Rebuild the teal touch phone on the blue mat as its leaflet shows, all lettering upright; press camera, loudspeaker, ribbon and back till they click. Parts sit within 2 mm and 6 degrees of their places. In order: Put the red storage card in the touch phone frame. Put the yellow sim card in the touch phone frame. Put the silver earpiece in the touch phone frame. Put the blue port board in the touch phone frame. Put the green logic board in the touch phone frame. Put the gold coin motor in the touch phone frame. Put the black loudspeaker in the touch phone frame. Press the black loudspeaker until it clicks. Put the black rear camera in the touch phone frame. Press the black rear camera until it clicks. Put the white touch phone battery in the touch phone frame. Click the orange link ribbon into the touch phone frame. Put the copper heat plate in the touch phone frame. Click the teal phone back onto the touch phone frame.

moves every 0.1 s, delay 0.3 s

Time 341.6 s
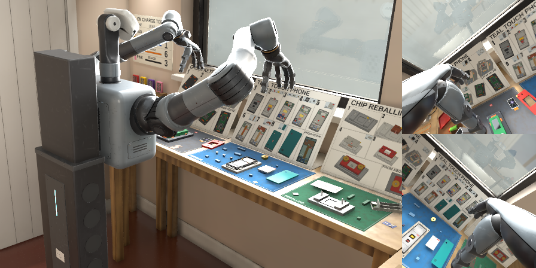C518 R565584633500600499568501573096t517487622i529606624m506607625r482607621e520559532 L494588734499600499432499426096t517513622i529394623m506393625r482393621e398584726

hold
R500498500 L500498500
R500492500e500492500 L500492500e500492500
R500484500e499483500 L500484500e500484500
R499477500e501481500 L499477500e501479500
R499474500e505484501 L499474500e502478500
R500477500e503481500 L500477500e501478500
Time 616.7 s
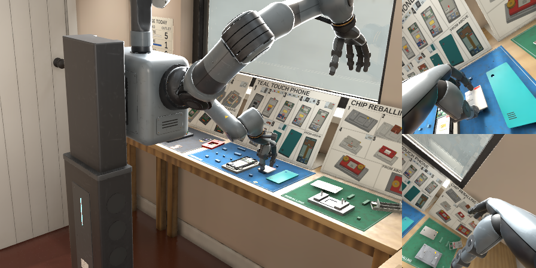C518 R605557579500600500576500565096t517487622i529606623m506607625r482607621e524527501 L565660644500600500441500419020t517479624i526429625m506456575r487460567e484589682

Lt501495499i500508498m500500498r500500498
Lt501492498i499510497m500500497r500500497
Lm500500497r500500497
Lm500500497r500500497
Lm500500497r500500497
Lm500500497r500500497
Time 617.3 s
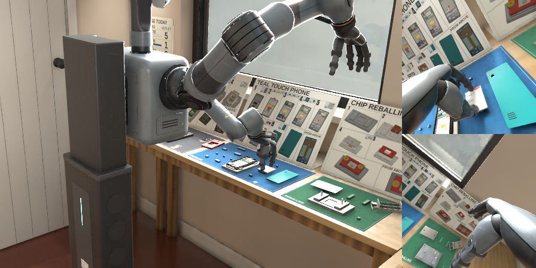C518 R605557579500600500576500565096t517487622i529606623m506607625r482607621e524527501 L565660644500600500441500419019t516478624i526430625m506456573r487459565e484589682

hold
Lm500500497r500500497
hold
Lm500500497r500499497
hold
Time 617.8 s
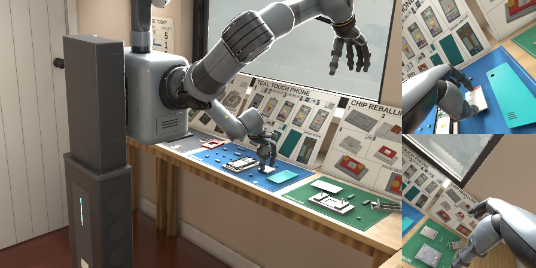C518 R605557579500600500576500565096t517487622i529606623m506607625r482607621e524527501 L565660644500600500441500419019t516478624i526430625m506456569r487459561e484589682

L499500500m500500497
L499498500m500499498r500499499
L500495500
L501492500
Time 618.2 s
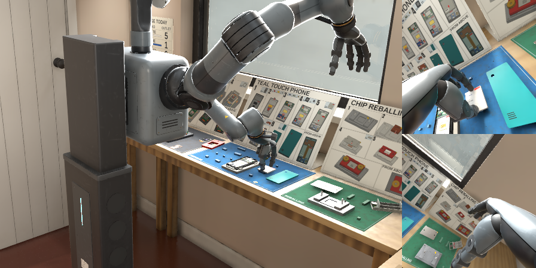C518 R605557579500600500576500565096t517487622i529606623m506607625r482607621e524527501 L565660644500600500441500419019t516478624i526430625m506456565r487459557e484589682

L500489500
L500487500
L500487500
L500487500
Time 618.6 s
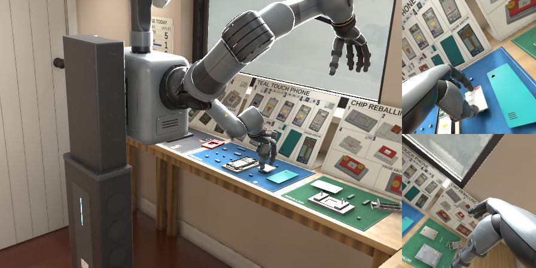C518 R605557579500600500576500565096t517487622i529606623m506607625r482607621e524527501 L565658644500600500441500419019t516478624i526430625m506455563r486458556e484588682

L500490500
hold
hold
hold
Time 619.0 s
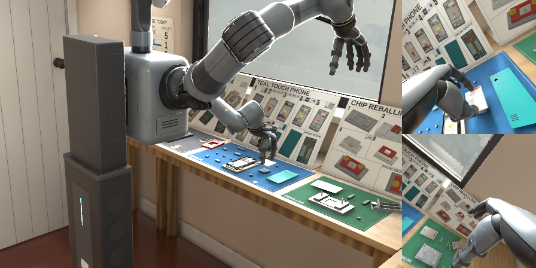C518 R605557579500600500576500565096t517487622i529606623m506607625r482607621e524527501 L565653644500600500441500419019t516478624i526430625m506455563r486458556e484586684

L492501504
L483501509500501499500
L473500515500502499500e480496524
L465500519500502499500e474494528
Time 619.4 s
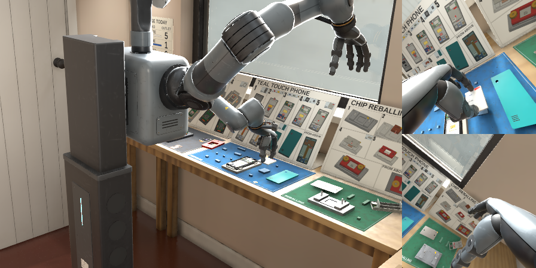C518 R605557579500600500576500565096t517487622i529606623m506607625r482607621e524527501 L565652644500600500441500419019t516478624i526430625m506455563r486458556e484586684

L462502519500502499500e471496527
L465506517500502499500e471499523
L474507513e478500516
L484506508
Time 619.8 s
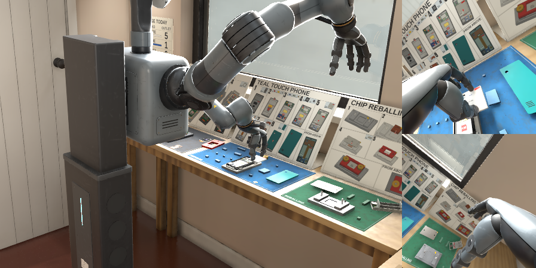C518 R606557579500600500576500565096t517487622i529606623m506607625r482607621e524527501 L554652649501600500439501420019t516478624i526430625m506455563r486458556e476585693

L493503503
hold
hold
hold
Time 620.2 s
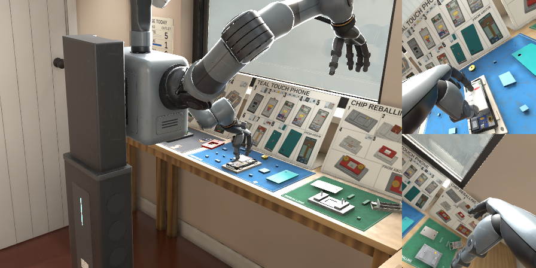C518 R605557579500600500576500565096t517487622i529606623m506607625r482607621e524527501 L542654655503600500438502422019t516478624i526430625m506455563r486458556e466584700

L500500500
L500502500
L500504500
L500505500
L500504500499500501500
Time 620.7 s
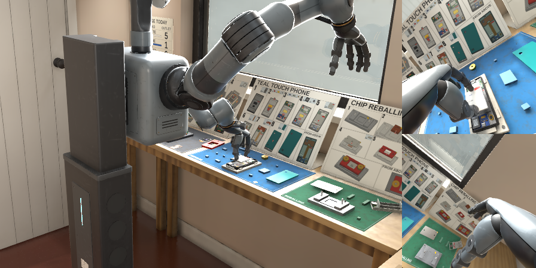C518 R605557579500600500576500565096t517487622i529606623m506607625r482607621e524527501 L542654655502600500438501421019t516478624i526430625m506455563r486458556e466584700

L499503500
L499503501500500500500
L500503501
hold
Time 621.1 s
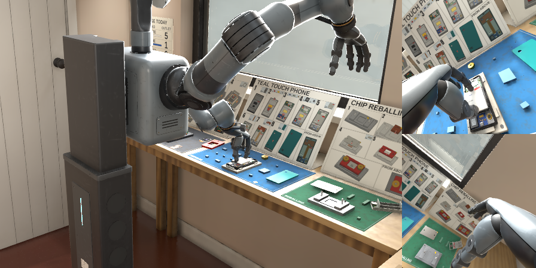C518 R605557579500600500576500565096t517487622i529606623m506607625r482607621e524527501 L542656655501600499438500422019t516478624i526430625m506455563r486458556e466585700

hold
hold
L500501500
L500501499
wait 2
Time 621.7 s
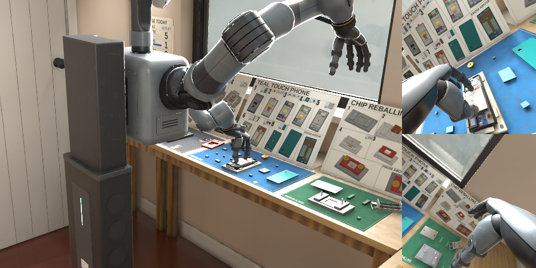C518 R605557579500600500576500565096t517487622i529606623m506607625r482607621e524527501 L542657655502600499438501422019t516478624i526430625m506455563r486458556e465586700

hold
hold
L500499501
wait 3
L500500500
hold
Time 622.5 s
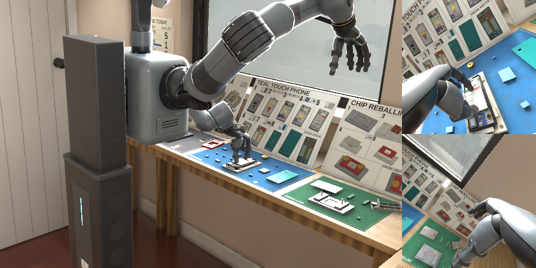C518 R605557579500600500576500565096t517487622i529606623m506607625r482607621e524527501 L542657655502600499438501422019t516478624i526430625m506455563r486458556e465586700

L500500499
hold
L500500500
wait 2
L500501500
hold
L500501500
L500501500
L500502500
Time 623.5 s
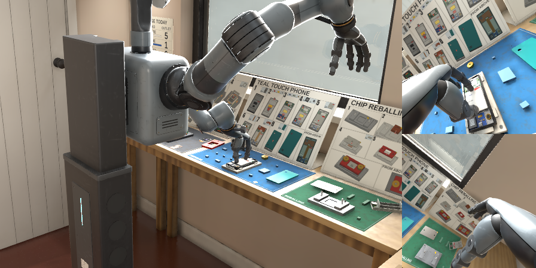C518 R605557579500600500576500565096t517487622i529606623m506607625r482607621e524527501 L542658655502600499438501421019t516478624i526430625m506455563r486458556e466586699

L500502500
L500500500
hold
hold
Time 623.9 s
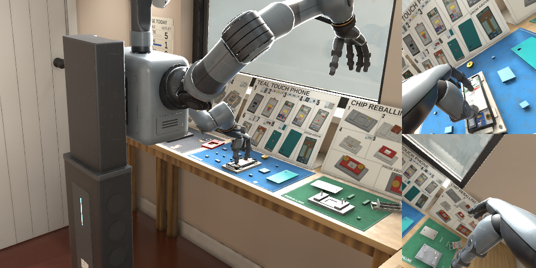C518 R605557579500600500576500565096t517487622i529606623m506607625r482607621e524527501 L542658655502600499438501422019t516479624i526430625m506455563r486458556e466587699

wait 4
L500500499
L500501498
L500502499
hold
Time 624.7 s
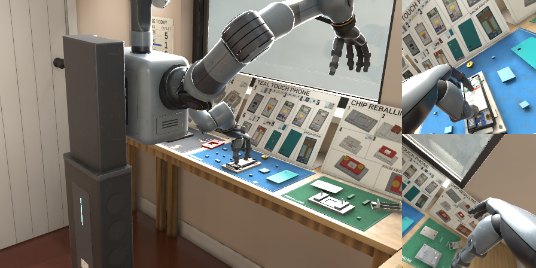C518 R605557579500600500576500565096t517487622i529606623m506607625r482607621e524527501 L542658655502600499438501422019t516479624i526430625m506455563r486458556e466587699

L500500500
hold
hold
hold
hold
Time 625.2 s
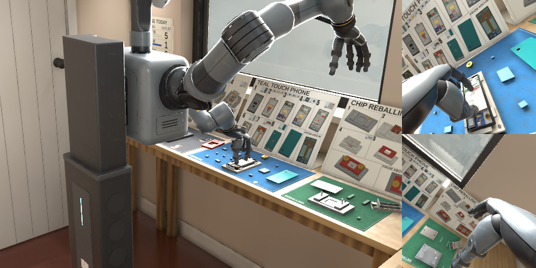C518 R605557579500600500576500565096t517487622i529606623m506607625r482607621e524527501 L542658654501600499438500422019t516478624i526430625m506455563r486458556e466587699

hold
L499500500
hold
L499501501
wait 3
L499502501
L499501501
hold
L500501500
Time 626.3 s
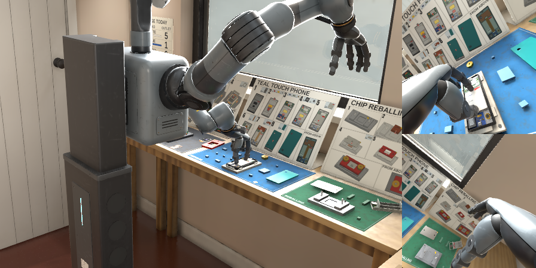C518 R605557579500600500576500565096t517487622i529606623m506607625r482607621e524527501 L542658654502600499438500422019t516479624i526430625m506455563r486458556e466587699

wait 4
L499501501
hold
hold
hold
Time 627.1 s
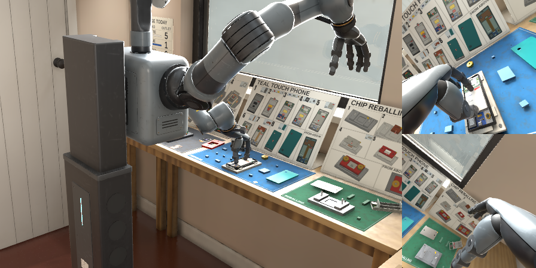C518 R605557579500600500576500565096t517487622i529606623m506607625r482607621e524527501 L542658655502600499438500421019t516479624i526430625m506455563r486458556e465587699

hold
hold
hold
hold
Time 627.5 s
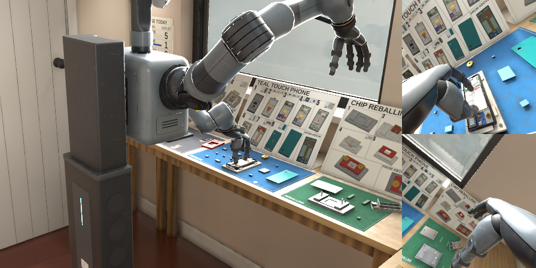C518 R605557579500600500576500565096t517487622i529606623m506607625r482607621e524527501 L542658655502600499438500422019t516478624i526430625m506455563r486458556e465587700

Lt501492499i499508499m500500501r500500501
Lt501496499i500504499m500501505r500501504
Lt501500500i500499500m500501509r500501505
Lt500501500i500497500m500499507r500503507
Lt500502500m500500506r500501507
Lt500502500
hold
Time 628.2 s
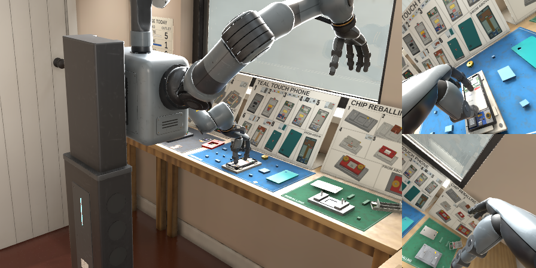C518 R605557579500600500576500565096t517487622i529606623m506607625r482607621e524527501 L542658655502600499438500422019t516478624i526430625m506456569r487459560e465587700

Lm500500501
L500499500
L499497500
L498494500
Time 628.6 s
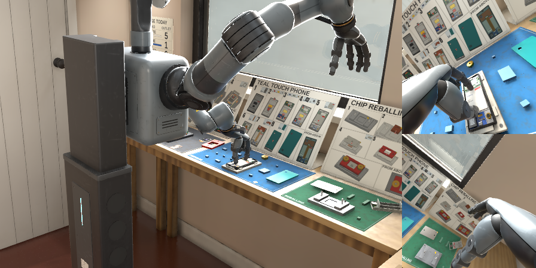C518 R605557579500600500576500565096t517487622i529606623m506607625r482607621e524527501 L542658655502600499438500421021t517479623i526427625m506456574r487460567e465587700

L497491501
L496489501
L494489501500500501500
L494491502t500499500
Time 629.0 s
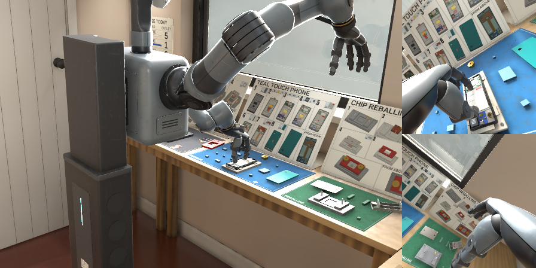C518 R605557579500600500576500565096t517487622i529606623m506607625r482607621e524527501 L541657655502600499438501422022t517480624i526427625m506456575r487460567e465586700

L496494501
L498497500
L499499500
hold
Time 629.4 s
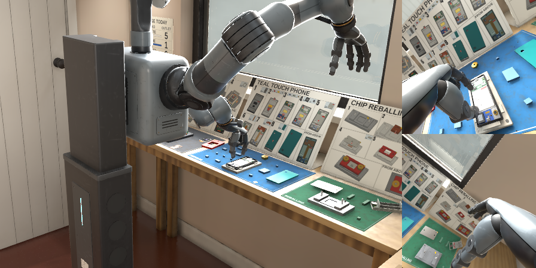C518 R605557579500600500576500565096t517487622i529606623m506607625r482607621e524527501 L539652656501600499438500422022t517480624i526427625m506456575r487460567e463584702

hold
L496491506500502500500t500505500i500495500
L492480514500505500500t500511500i501490500
L487469524500507501500t500513500i501488500e471473519
L481462532500510501500t500509500e459464521
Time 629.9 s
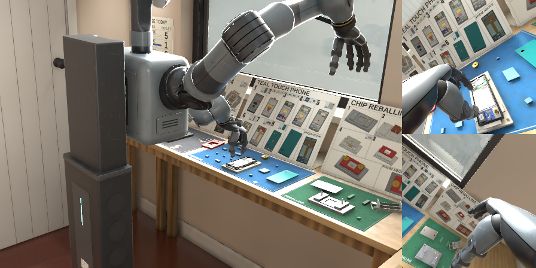C518 R606557579500600500576500565096t517487622i529606623m506607625r482607621e524527501 L538652656501600499438500422021t517479624i526427625m506456575r487460567e463584702

L477463538500512500500e445463520
L472472542500513500500
L469484546500514501500
L466495548500515501500
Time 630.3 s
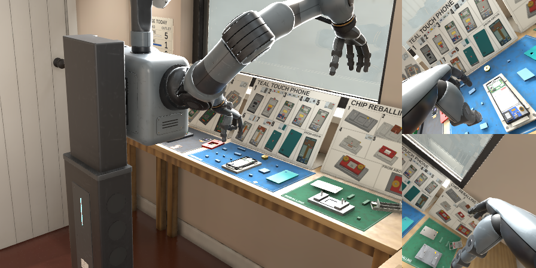C518 R606558579500600500576500565096t517487622i529606623m506607625r482607621e524527501 L532638667500600500428500430040t517492624i527415625m506456575r487460567e450574709

L464499548500515500500
L462500547500515500500
L461500546500515500500
L460500545500516501500
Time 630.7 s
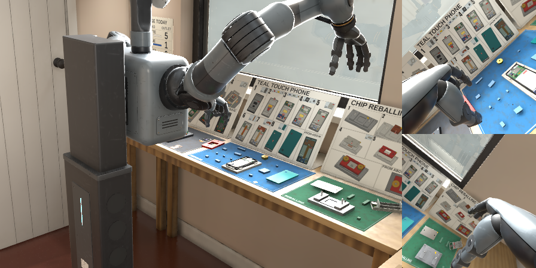C518 R605557579500600500576500565096t517487622i529606623m506607625r482607621e525527501 L517632686500600499415500447041t517493624i527414625m506456575r487460567e420562712

L459499544500516501500
L459499543500515500500
L460500540501515500500
L461500539501514501500
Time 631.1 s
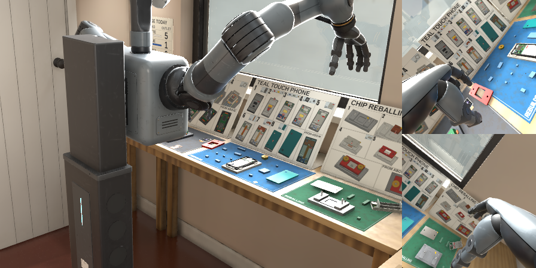C518 R605557579500600500576500565096t517487622i529606623m506607625r482607621e525527501 L500632706499600499405499469041t517493624i527414625m506456575r487460567e395552702

L462500537500514501500
L461500535500515501500
L459500535500516501500
L457500537499517501500
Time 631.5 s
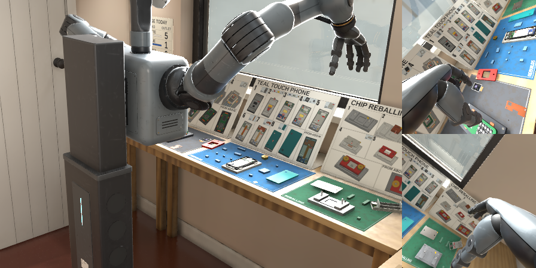C518 R605557579500600500576500565096t517487622i529606623m506607625r482607621e525527501 L482632723500600500401500489041t517493624i527414625m506456575r487460567e384545692

L455499538499518501500
L455500537499519501500
L454501537499519502500
L454502537500519502500
